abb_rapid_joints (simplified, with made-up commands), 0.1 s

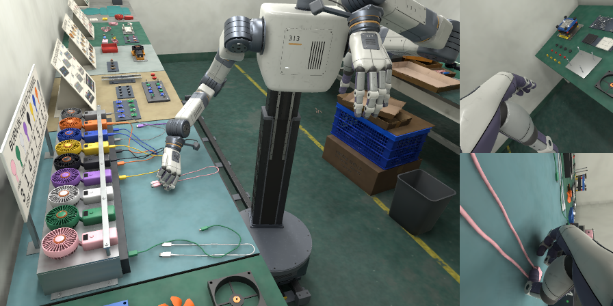R joints -42 12 31 113 41 -30 -66, 285 -488 0, 25 -55 -80, 91 41 0, 13, tips 17 27 106, 17 67 108, 6 44 74, -10 40 66, -22 39 59. L joints 104 12 -74 81 66 -97 64, 607 -16 498, 0 0 -100, -100 0 0, 96, tips 15 12 123, 21 -106 124, 4 -106 125, -13 -107 122, -28 -104 102. Torso joints 792. Base. Camera 1285 -321 791, -84 6 -54, 4 100 5
T_ROB_R: MoveAbsJ [-42.3,12.4,30.6,113.3,40.7,-30.3,-66.4], v10, fine, tool0;
T_ROB_R: g_MoveTo 12.6;
T_ROB_R: Set_thumb [17.1,27.4,106.3];
T_ROB_R: Set_index [17.5,66.6,107.5];
T_ROB_R: Set_middle [6.1,43.6,74.3];
T_ROB_R: Set_ring [-10.0,40.1,66.3];
T_ROB_R: Set_little [-21.5,39.5,59.3];
T_ROB_L: MoveAbsJ [103.6,12.3,-73.8,81.2,65.6,-96.5,64.3], v10, fine, tool0;
T_ROB_L: g_MoveTo 96.0;
T_ROB_L: Set_thumb [15.1,12.0,123.1];
T_ROB_L: Set_index [21.1,-105.7,124.2];
T_ROB_L: Set_middle [4.0,-106.2,125.3];
T_ROB_L: Set_ring [-12.5,-106.9,121.6];
T_ROB_L: Set_little [-28.1,-104.4,102.2];
Set_torso [792.4];
Set_base [0.0,0.0,0.0];

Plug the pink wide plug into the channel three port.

T_ROB_R: MoveAbsJ [-42.8,12.8,30.6,113.0,41.5,-29.7,-66.6], v20, fine, tool0;
T_ROB_R: g_MoveTo 13.4;
T_ROB_R: Set_thumb [17.3,26.8,106.4];
T_ROB_R: Set_index [17.4,66.7,107.7];
T_ROB_R: Set_middle [6.2,43.6,73.6];
T_ROB_R: Set_little [-21.3,39.4,58.6];
T_ROB_L: MoveAbsJ [103.6,12.2,-73.9,81.1,65.6,-96.5,64.3], v10, fine, tool0;
